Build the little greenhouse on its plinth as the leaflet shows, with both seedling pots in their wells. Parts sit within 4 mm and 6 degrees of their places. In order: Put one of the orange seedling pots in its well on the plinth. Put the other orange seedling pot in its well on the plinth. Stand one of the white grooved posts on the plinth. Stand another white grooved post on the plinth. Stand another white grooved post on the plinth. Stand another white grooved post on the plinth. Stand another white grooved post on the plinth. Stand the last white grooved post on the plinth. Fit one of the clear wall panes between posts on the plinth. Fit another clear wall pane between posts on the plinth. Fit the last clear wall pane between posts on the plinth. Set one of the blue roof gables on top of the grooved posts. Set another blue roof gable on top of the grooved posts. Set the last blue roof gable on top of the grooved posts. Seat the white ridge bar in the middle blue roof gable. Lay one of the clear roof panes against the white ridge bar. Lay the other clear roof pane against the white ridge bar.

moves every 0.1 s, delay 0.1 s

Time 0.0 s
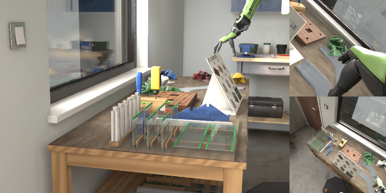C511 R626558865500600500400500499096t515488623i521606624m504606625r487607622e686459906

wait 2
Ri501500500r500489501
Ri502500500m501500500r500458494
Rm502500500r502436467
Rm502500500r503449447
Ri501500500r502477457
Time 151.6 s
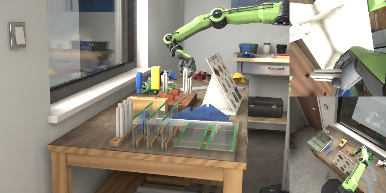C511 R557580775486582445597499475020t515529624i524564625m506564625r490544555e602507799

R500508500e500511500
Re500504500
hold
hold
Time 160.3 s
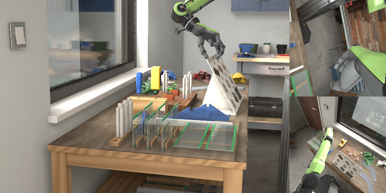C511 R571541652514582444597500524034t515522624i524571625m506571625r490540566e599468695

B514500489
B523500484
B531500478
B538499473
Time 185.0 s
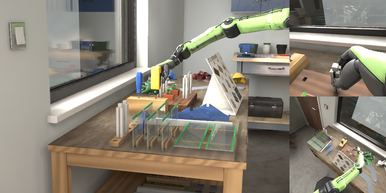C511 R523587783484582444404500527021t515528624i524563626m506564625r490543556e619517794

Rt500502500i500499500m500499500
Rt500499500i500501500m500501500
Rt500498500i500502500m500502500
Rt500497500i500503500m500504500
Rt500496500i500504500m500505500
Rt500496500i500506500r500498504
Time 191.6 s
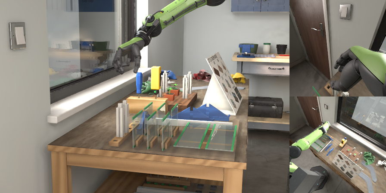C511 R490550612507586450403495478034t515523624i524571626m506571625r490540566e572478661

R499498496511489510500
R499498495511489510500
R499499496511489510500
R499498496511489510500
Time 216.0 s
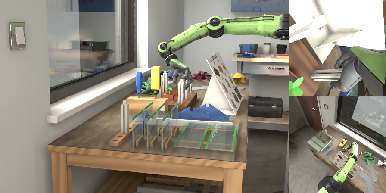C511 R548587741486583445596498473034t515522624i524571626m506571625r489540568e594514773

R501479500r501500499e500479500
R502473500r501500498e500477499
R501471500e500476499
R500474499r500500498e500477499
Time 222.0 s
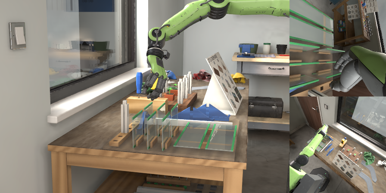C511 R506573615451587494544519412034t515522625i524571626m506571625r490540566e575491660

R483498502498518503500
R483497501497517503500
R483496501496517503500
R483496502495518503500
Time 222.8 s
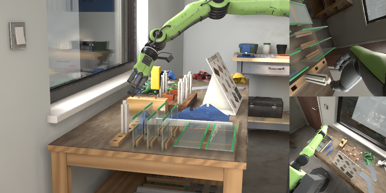C511 R491569617445583511492508401034t515522625i524571626m506571625r490540566e575491660

R487494503494514503500
R490495502495510503500
R494497502497507502500
R497498501
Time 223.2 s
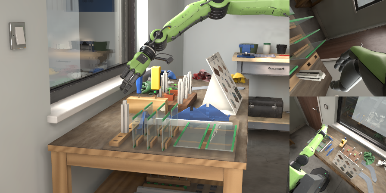C511 R487568618445582514477501403034t515522625i524571626m506571625r490540566e575491661

hold
R501500499500500500500
R501500500
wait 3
R500500501
hold
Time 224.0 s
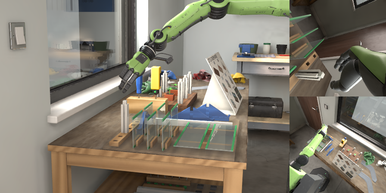C511 R486567619445582515475500403034t515522625i524571626m506571625r490540566e575491661

hold
hold
R500501500
R500507500e500508500
R500516500e500516500
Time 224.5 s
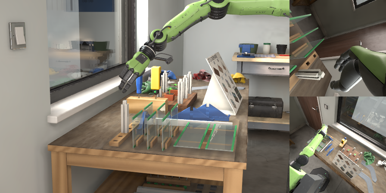C511 R486568619445582515475500403034t515522625i524571626m506571625r490540566e575493661

R500523499e500522501
R500527499e500524502
R499528500e500524502
R499526500e500523502
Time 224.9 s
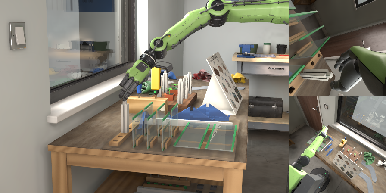C511 R487577619444582515475500403034t515522625i524571626m506571625r490540566e575500661

R499524499e500522501
R498522499e500522500
R498517499e500521498
R498509499e500513498
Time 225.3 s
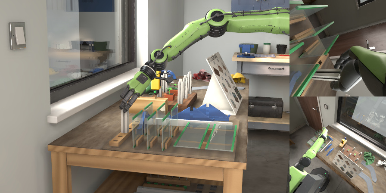C511 R487588619444582515475500403034t515522625i524571626m506571625r490540566e575513661

hold
Rr500500501
hold
hold
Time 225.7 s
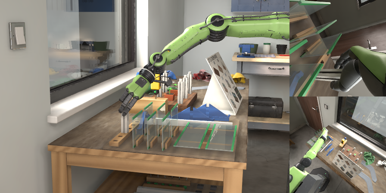C511 R486589619445582515475500403034t515522625i524571626m506571625r490540566e575514660

Rt500502500i500498500m500499500
Rt500506500i500494500m500495500
hold
Rt500505500i500494500m500495500
Rt500505500i500494500m500495500
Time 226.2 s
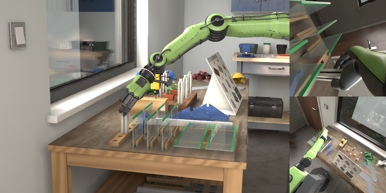C511 R486589619445582515475500403024t515527625i524566626m506566625r490540566e575514660

Rt500505500i500494500m500495500
Rt500501499i500498499m500499499
Rt501506498i499497499m500499499r500500499
Rt501508498m500499499r500500497
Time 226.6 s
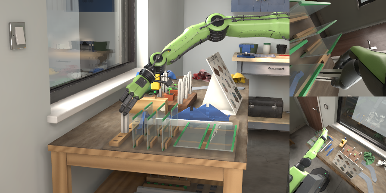C511 R486589619445582515475500403021t515528624i524563626m506564625r490540566e575514660

Rm500498499
Rr500500497
Rt501506499i500496499m500497499r500500497
hold
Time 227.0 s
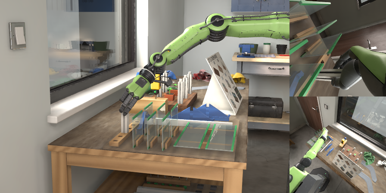C511 R486589619445582515475500403020t515529624i524564626m506564625r490540562e575514661

Rr500501497
R501498500
R501495500
R500490500e500491501
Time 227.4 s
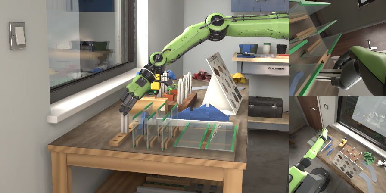C511 R486589619445582515475501403020t515529625i524564626m506564625r490541559e575512661

R500485500e500486500
R501480500e500481500
R501476500e500478500
R501473500e500477499
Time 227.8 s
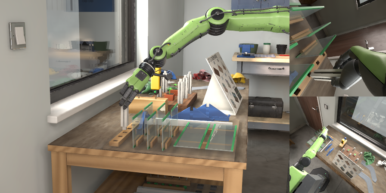C511 R486581619445582515475500403020t515529625i524564626m506564625r490541559e575505660

R501471500e500477498
R502473500e500477499
R502476500e500478500
R503476500e500478500
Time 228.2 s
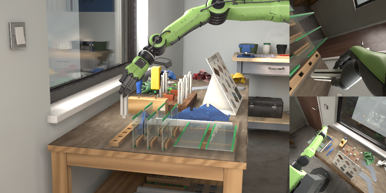C511 R486569619445582514475500403020t515529625i524564626m506564625r490541559e575494660

R503476501e500478500
R502476501e500478500
R502476501500501501500e500478500
R502476500e500478500
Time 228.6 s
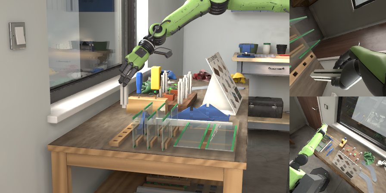C511 R486560619445582514475500403020t515529625i524564626m506564625r490541559e575484660

R503476500e500478500
R502476501e500478500
R502475501e500478500
R502475501e500478500
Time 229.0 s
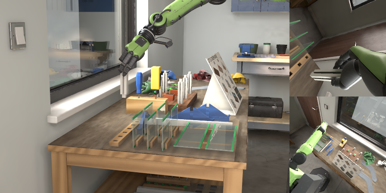C511 R486550619445582514475500403020t515529625i524564626m506564625r490541559e575474660

R503475500e500478500
R503475500e500478500
R503476500e500478500
R502476501e500478500
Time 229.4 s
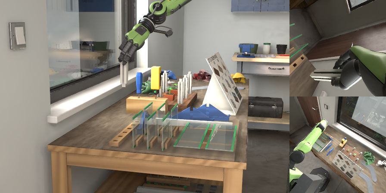C511 R486540618445582514475500403020t515529625i524564626m506564625r490541559e575464660

R502476501e500478500
R502475501e500478500
R503478501e500478501
R502482501e500479502
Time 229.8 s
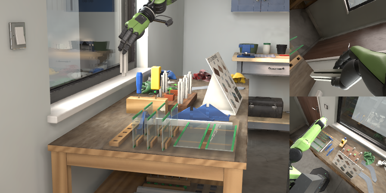C511 R486530619445582514475500403020t515529625i524564626m506564625r490541559e575455660

R502486500e500484502
R501491500e500491501
hold
hold
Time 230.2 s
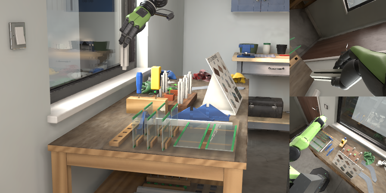C511 R486526619445582515475500403020t515529625i524564626m506564625r490541559e575450661

hold
B496500494
B485500479
R500499503 B471501461
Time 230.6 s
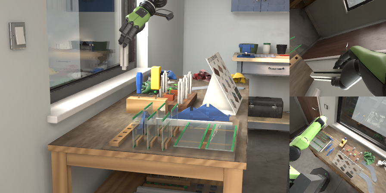C511 R485526625445582517472501404020t515529625i524564626m506564625r490541559e576450666

R500498509 B461502446
B456502440
B458502443
R502498498 B465502454
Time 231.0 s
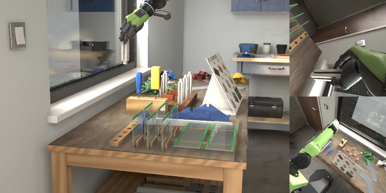C511 R485526683449582525457500410020t515529625i524564626m506564625r490541559e581450705

B478501470
R499500490t501507498m500498500r500501499 B490500491
R498500490 B492500503
B483500507
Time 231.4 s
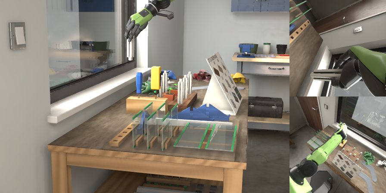C511 R488526698450582527452500412020t515529624i524564626m506564626r490542558e584450718

B470500509
B458500512
B449499515
B442499518
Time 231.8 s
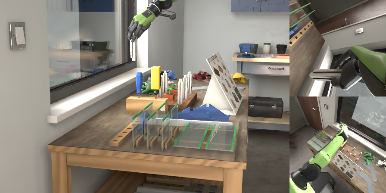C511 R494526707449582526455500411020t515529624i524564626m506564626r490542558e590450729

B437499519
R499501497 B435499519
B434499520
B435499519
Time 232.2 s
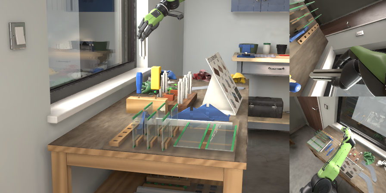C511 R504526719447582523460500408020t515529624i524564626m506564626r490542558e598450747

B438499518
B444499516
B453499514
B462500511
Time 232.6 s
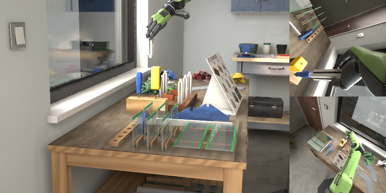C511 R512526732446582520465500406020t515529624i524564626m506564626r490542558e604450764

B472500507
B484500505
hold
hold
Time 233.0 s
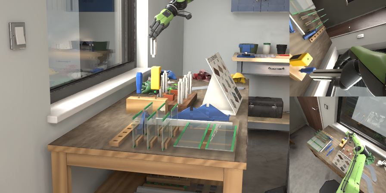C511 R514526736446582519467500406020t515529624i524564626m506564626r490542558e606450770

hold
hold
hold
hold
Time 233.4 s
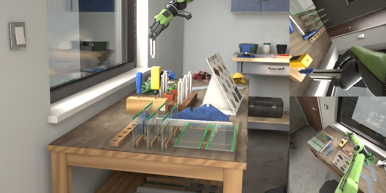C511 R514526735446582519467500406020t515529624i524564626m506564626r490542558e606450770

hold
hold
hold
hold
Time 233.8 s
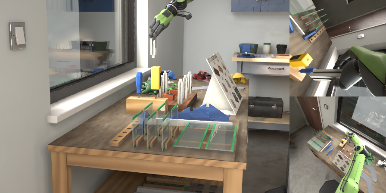C511 R514526736446582519466500406020t515529624i524564626m506564626r490542558e606450770

R500505518499497501500
R500511533499495501500
R502515534499495501500
R502513523499496501500
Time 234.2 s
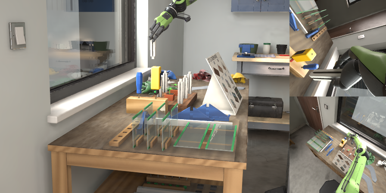C511 R514530746444582516472499404020t515529624i524564626m506564626r490542558e608456778

R502508510499498501500t502506499i499495499m500497499
hold
hold
hold
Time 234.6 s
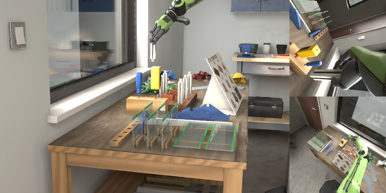C511 R515532748443581514473498404020t516528625i524563626m506564626r490542558e609459780

hold
R500503501
R500508500e500508500
R501513499e500514500
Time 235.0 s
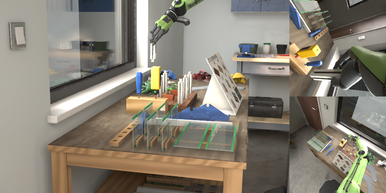C511 R515534748443581514473498404020t516528625i524563626m506564626r490542558e609460780

R500518499e500518500
R500523500e500523501
R500527500e501526502
R499526500e501525502
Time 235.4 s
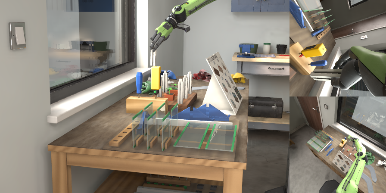C511 R515543748443581514473498404020t516528625i524563626m506564626r490542558e609470780

R499524500e500524501
R499524500t500507499i499496499e500523501
R499523500e500523501
R499522499e500522500
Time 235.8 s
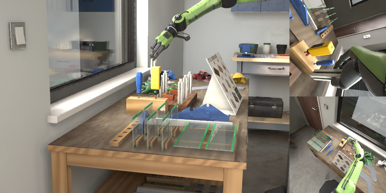C511 R515554748443581514473498404020t516528625i524563626m506564626r490542558e609480781

R499522499e500522500
R499524500e500523501
R499523500e500523501
R499523499e500523500
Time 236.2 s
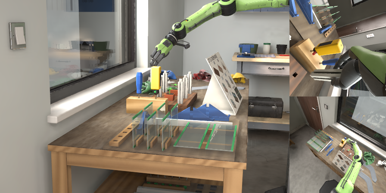C511 R515564748443581514473498404020t515528625i524563626m506564626r490542558e609490780

R499523499e500523500
R499524500e500523501
R499522500e500523500
R499522500e500522500
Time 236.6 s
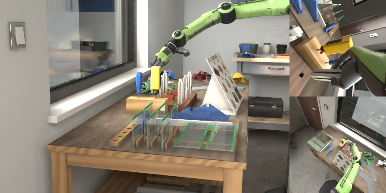C511 R515573748443581514473498404020t515528625i524563626m506564626r490542558e609497780

R499521500e500522499
R499517499e499519498
R499510499e499513498
R500504500
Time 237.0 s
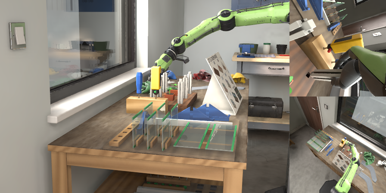C511 R514581748443581514473498404020t515528625i524563626m506564626r490542558e609508780

hold
hold
hold
hold
R500498499502500499500
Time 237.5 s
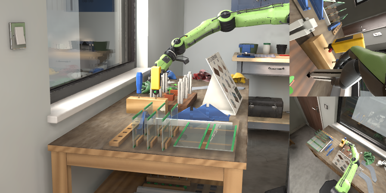C511 R515581748443581514473498404020t515528625i524563626m506564626r490542558e609508780

R501496499503499498500
R501497499502499498500
hold
hold
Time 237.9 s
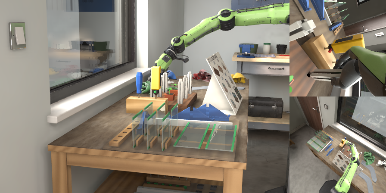C511 R515580748445582516474501403020t515528625i524563626m506564626r490542558e608506778

hold
hold
R501500500
R501501500
R501502500
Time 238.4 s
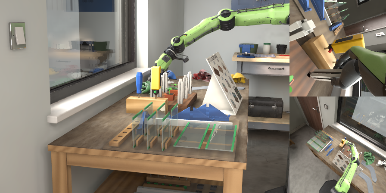C511 R515581748445582516474501403020t515528625i524563626m506564626r490542558e608506778

R500502500
R500503500
R500503500
R500504500
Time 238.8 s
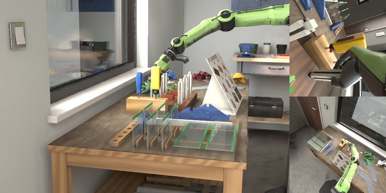C511 R515582748445582516474501403020t515528625i524563626m506564626r490542558e608507778

R500504500
R500504500e500504499
R501504499t500506498e500504500
R500505499e500505499
